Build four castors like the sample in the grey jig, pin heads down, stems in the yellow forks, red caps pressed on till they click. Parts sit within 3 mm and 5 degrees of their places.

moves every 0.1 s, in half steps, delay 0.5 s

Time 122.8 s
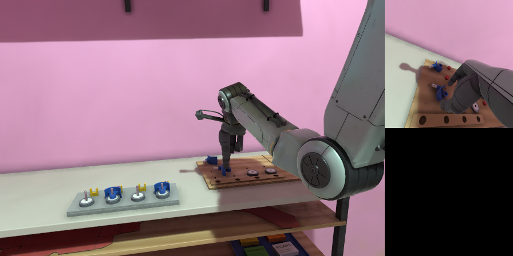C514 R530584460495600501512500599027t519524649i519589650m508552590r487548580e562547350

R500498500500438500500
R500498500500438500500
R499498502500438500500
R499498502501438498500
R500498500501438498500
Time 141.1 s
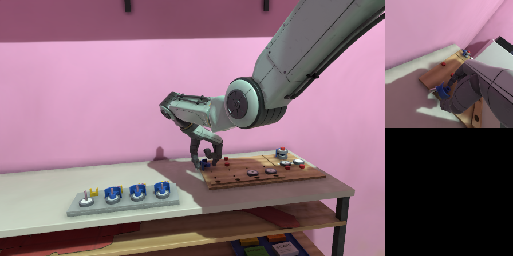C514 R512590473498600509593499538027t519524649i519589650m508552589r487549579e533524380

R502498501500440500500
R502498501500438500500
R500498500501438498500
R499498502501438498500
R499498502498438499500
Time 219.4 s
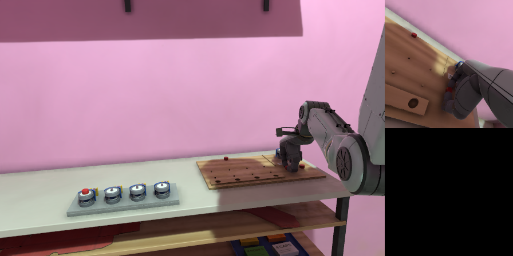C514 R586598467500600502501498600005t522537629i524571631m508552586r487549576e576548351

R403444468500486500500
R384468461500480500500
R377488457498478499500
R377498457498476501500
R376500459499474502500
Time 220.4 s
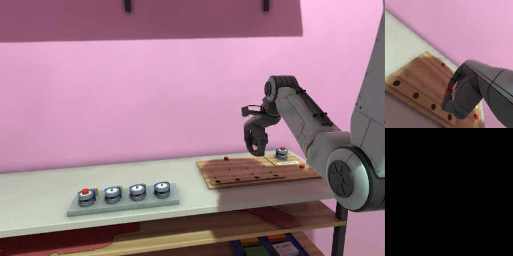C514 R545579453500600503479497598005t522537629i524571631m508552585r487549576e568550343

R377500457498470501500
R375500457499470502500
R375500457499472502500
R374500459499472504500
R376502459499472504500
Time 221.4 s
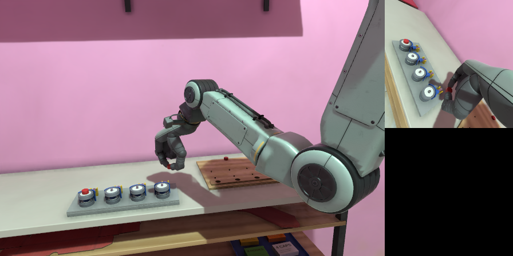C514 R477579430499600502432498573005t522537629i524571631m508552585r487549576e553547346

R443516481501494502500
R471516490
R489514495
R498508499499500502500
R500504500
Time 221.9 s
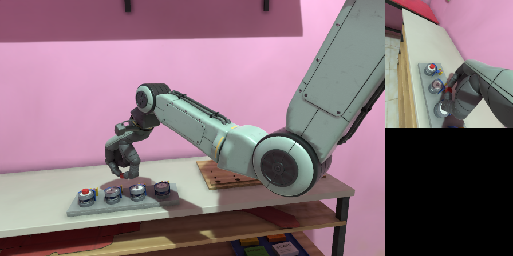C514 R449580420499600501421499561005t522537629i524571631m508552585r487549576e541543349

hold
hold
R500500500
hold
hold
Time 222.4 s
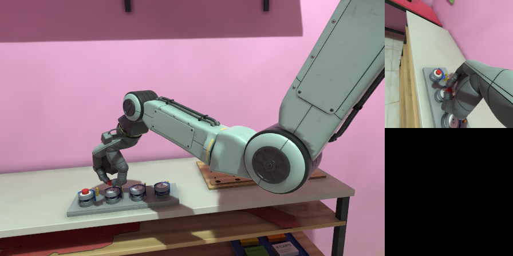C514 R443584419498600502420498560005t522537629i524571631m508552585r487549576e537542350

R500506500
R500514500
R500516500
R500512500
R500510500
R501508498
R501506498
R500502500
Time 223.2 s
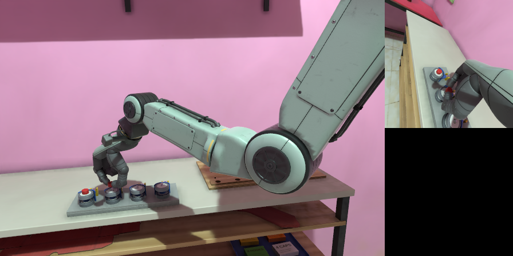C514 R443586418498600502420498560005t522537629i524571631m508552585r487549576e537542350

hold
hold
Rm500500499r500500499
Rt500501500i500499500r500500499
Rt500499500i500501500m500500501r500500501
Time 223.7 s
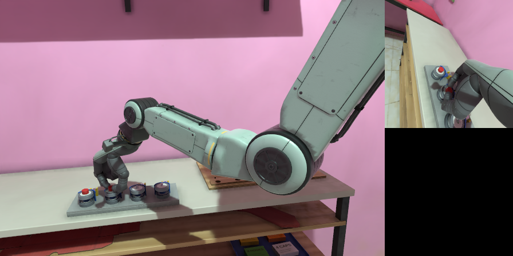C514 R443588418498600502420498560005t522537629i524571631m508552585r487549576e538542349

Rm500500501r500500501
Rt500499500i500501500
Rt500498500i500501500
Rt500496500i499503500
Rt500495500i499508500m500500501r500500501
Rt500497500m500500502r500500502
Rt501500500i499504500m500500503r500500503
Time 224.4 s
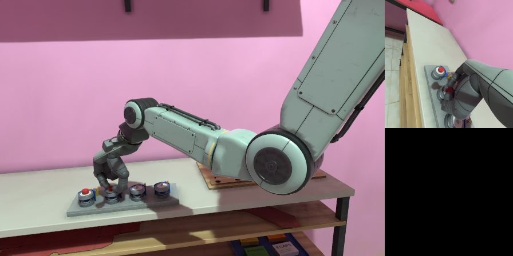C514 R443588419498600502420498560007t522536629i524572631m508552586r487549576e538542349

R500498500t500501500
R500490500i500500499m500500502r500500502
R500482500
R500482500
R498484499
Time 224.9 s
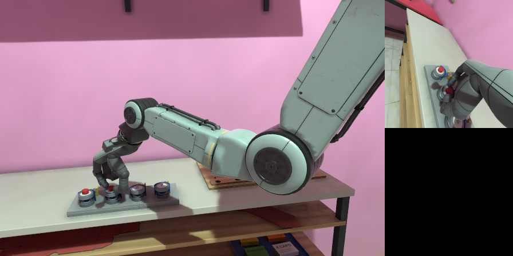C514 R443588418498600502420498560015t522532629i523580631m508552588r487549578e538542349

R493488504
R490492508
R487496511499500498500
R485500510497500497500
R485504509
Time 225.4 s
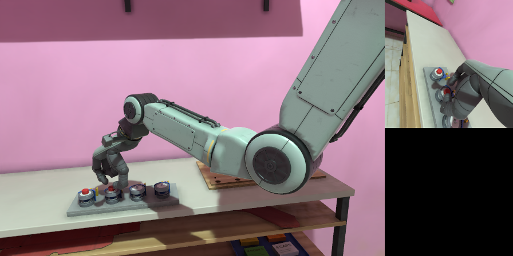C514 R443584418498600502420497560014t522533629i523580630m508552589r487549580e537542350

R490506508
R495510503
R500510500500500500500
R502512499
R502516499
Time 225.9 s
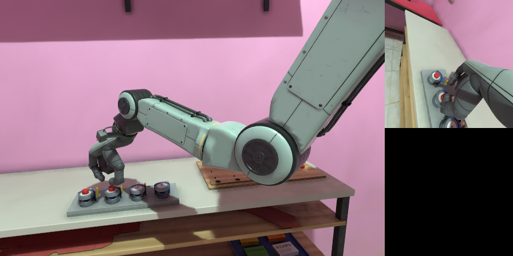C514 R440584421500600500420500560014t522533629i523580630m508552589r487549580e533539353

R503522497
R505528495
R505532495t501499502
R503534495t501498503
hold
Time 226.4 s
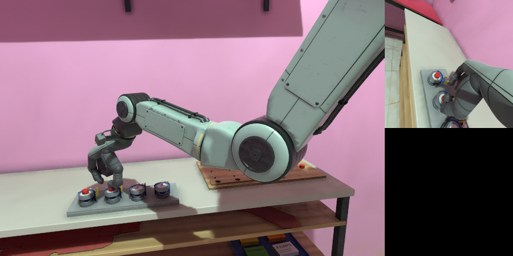C514 R439586421499600500420500560013t522534628i523580630m508552589r487549580e533539353

Rt501496505
hold
Rt502495506
Rt502494507
R500526500
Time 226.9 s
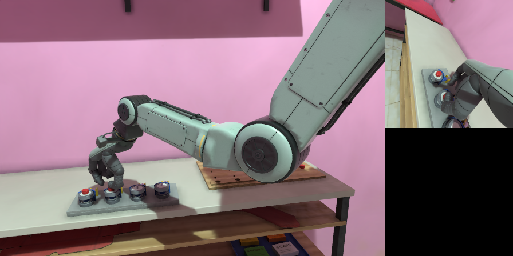C514 R440587421499600500420499560011t522536625i523580630m508552589r487549580e533539353

R499518502t502494508
R499510502t502494508
R498502501t501494507
R500496500
R503494497
R508496494t500497501
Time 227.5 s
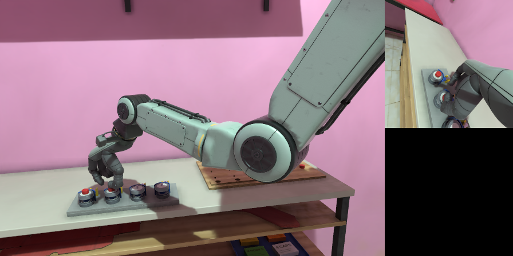C514 R439587421500600500420500560013t522534627i523580630m508552589r487549580e533539353

R513496491
R515496490501500502500t499503496
R518500488503500503500t499504495
R515504490
R511508490t500502498
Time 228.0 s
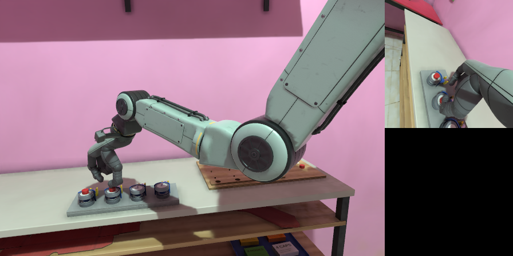C514 R440585421500600500420500560018t523529634i523580630m508552589r487549580e533539353

R505512497
R502516499
R500514500
R500512500
R500508500
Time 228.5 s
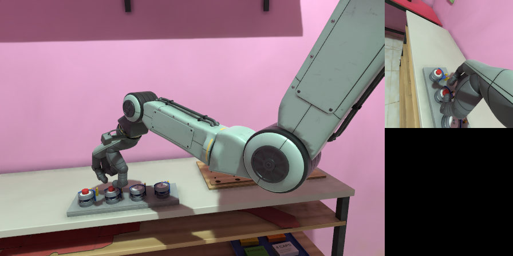C514 R444585418498600502420498560014t522533629i523580630m508552589r487549580e537542350

hold
hold
hold
Rt500502500i500497500
Rt500504500i501495500
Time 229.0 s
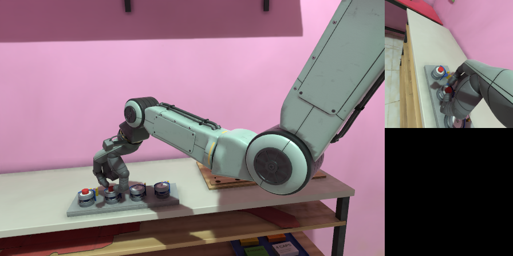C514 R444588418499600501420498560014t522533628i523580630m508552589r487549580e538542349

hold
Rt500503500i501495500
Rt500502500i500495500
Ri500495500
Rt500502500i500498500
Rt500499499i500499499
Rt500501499i500498499m500500497r500500497
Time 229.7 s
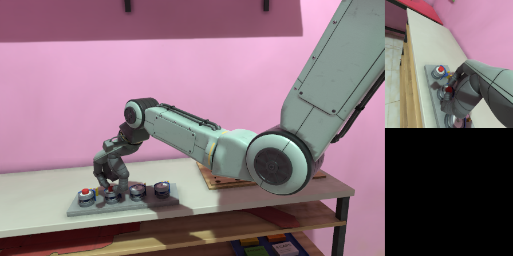C514 R444588418499600501420498560007t522537629i524575630m508552589r487549580e538542349

Rm500499496r500500496
Rt500503499i500497499
R500496500m500500496r500500497
R500494500m500500496r500500497
Rr500500497
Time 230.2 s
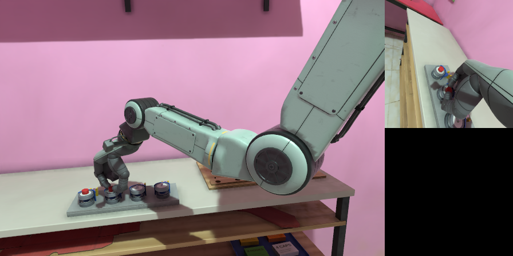C514 R444588418499600501420498560005t522537628i524572630m508552589r487549580e538542349

Ri500497499m500501497r500501497
Rt501503499
hold
hold
R500504500
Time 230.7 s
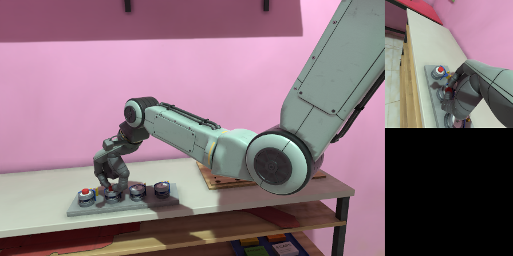C514 R444588418499600501420498560004t522538628i524571630m508552583r487549574e538542349

hold
hold
hold
Rt500502500i500498500
Rt500500499i500499500
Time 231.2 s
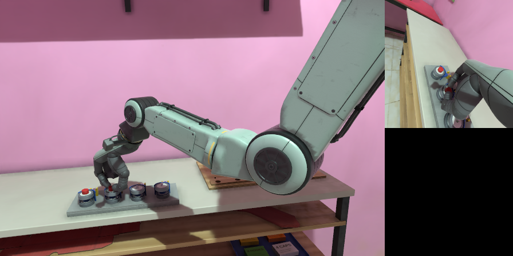C514 R444588418499600501420498560004t523538628i524570630m508553580r487550572e538542349

Rt500499500i500501500
Rt500499500
Rt500499500i500502499
Rt500498500
Rt500495500i499505500
Ri499507500m500500504r500499504
Rt500498500m500500506r500499506
Rm500500507r500499506
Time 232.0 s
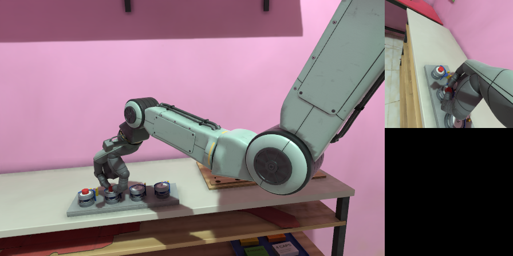C514 R444588418499600501420498560006t523537628i524572631m508553580r487550572e538542349

R502494499m500500505r500500504
R506482502
R523472508
R551468518499504502500r500500501
R580474525500510500500
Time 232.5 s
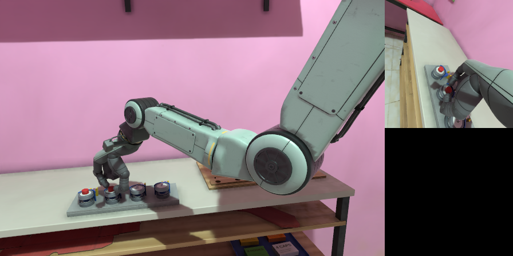C514 R444588418499600501420498560014t522532628i523579630m508553585r487548576e538542349

R605484534500516500500m499500501
R616494537500520500500
R620498538500522500500
R620500540501524498500
R620502540499526498500
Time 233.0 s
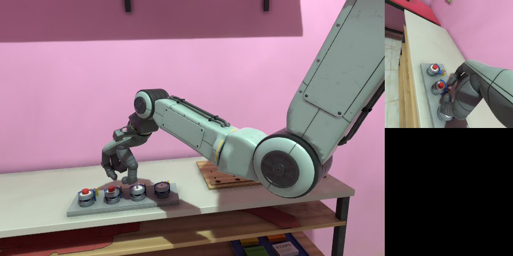C514 R452582421498600502421497562014t522532628i523580630m508553589r487549579e541543349

R618502537499528498500
R620500538501530498500
R620500540501530498500
R620502540501530498500
R622500540501532498500
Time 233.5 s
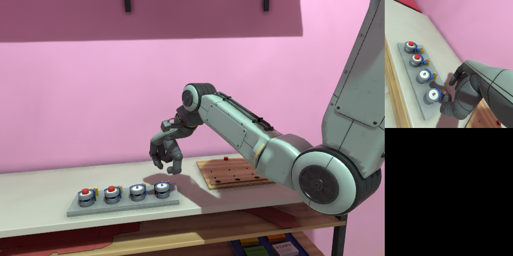C514 R484581431498600502435497576014t522532628i523580630m507553590r487548580e555548344

R622500540501532498500
R620500540501530498500
R620500540501530498500
R622500540501532498500
R621500542501530496500
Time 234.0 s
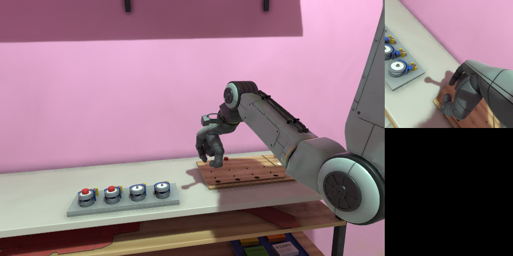C514 R517581442498600502459497591014t522532628i523580630m507553590r487549580e564550339

R619500542501528496500
R622500540501528498500
R622500540501528498500
R622502540501526498500
R616508539501522498500
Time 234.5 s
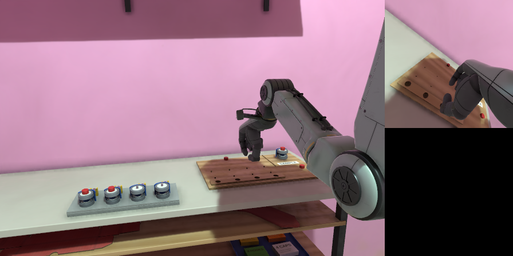C514 R550581453498600502487497599014t522532628i523580630m507553590r487549580e569550340

R607518534501518498500
R584528526501512498500
R553534518501508498500
R525532509
R509522504
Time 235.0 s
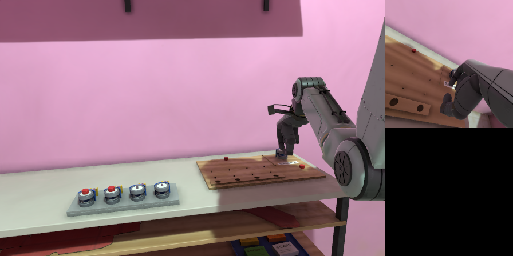C514 R583581464499600502511498599014t522532628i523580630m507553590r487549580e574548349

R501512502
R500506500
hold
hold
hold
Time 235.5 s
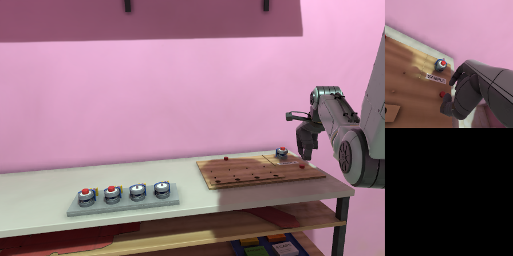C514 R599589469500600502519498598014t522532628i523580630m507553590r487549580e579546355

R498512499
R498526499
R501534498
R500534500
R500526500
R500514500
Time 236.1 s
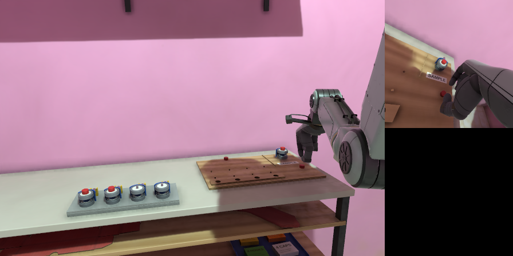C514 R599590469500600502519498598014t522532628i523580630m507553590r487549580e579546354

R501506498
hold
Rt500501501
R500502500i500500501
Ri500499501
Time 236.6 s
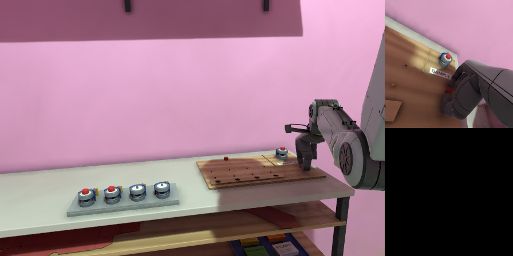C514 R599598469500600502519498598014t522532628i523580630m507553590r487549580e579547353

Rt500505500i501495500
hold
Ri501495500
Ri500495500
Ri500495500
Rt500502500i500495500
Rt500498500i499500500
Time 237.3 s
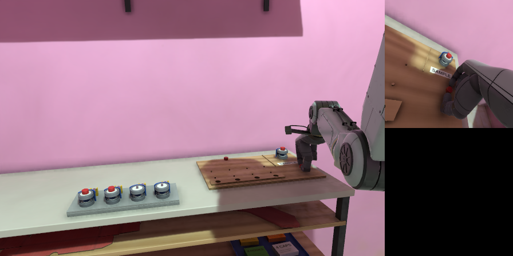C514 R599598469500600502519498598011t522535629i524577631m507553590r487549580e579547353

Rt500500499i500499499m500500498r500500499
Rm501500497r500500497
Rt500501500i500498500m501500496
Rr500500497
R500500500m500500498
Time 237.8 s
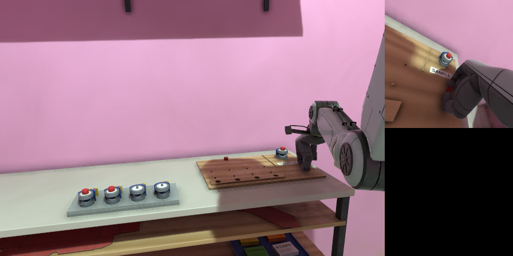C514 R599598469500600503519497598006t522537629i524572631m507553590r487549580e579547353

Rt500502500
R501500498
hold
R500498500
R500488500
R496472499
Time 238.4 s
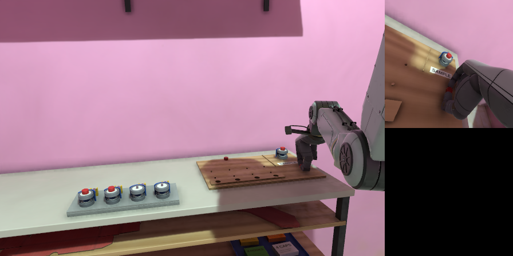C514 R599598469500600502519498598005t522537629i524572630m508553585r487549576e579547353

R486446496
R470426490500498500500
R439428480500492500500
R409442468498486499500
R390466463498480499500
R380486460500476500500
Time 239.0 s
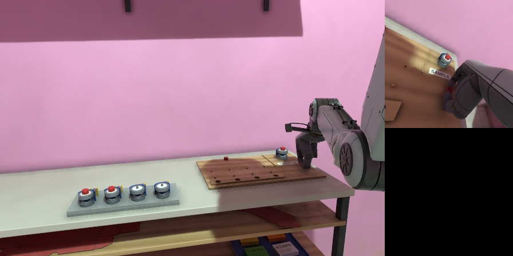C514 R599594469500600502519498598005t522538629i524572631m508553585r487549576e579547353

R379498458499474502500
R379500458498472501500
R378502460498470501500
R378502460499468502500
R379502458499468502500
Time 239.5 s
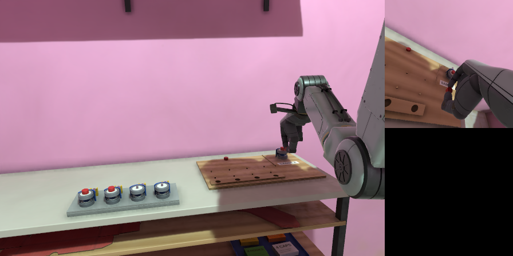C514 R577579461501600503507497600005t522538629i524572631m508553585r487549576e573549346

R377500457499468502500
R377500457499468502500
R379500458499468502500
R378502460499468502500
R376500459499468502500
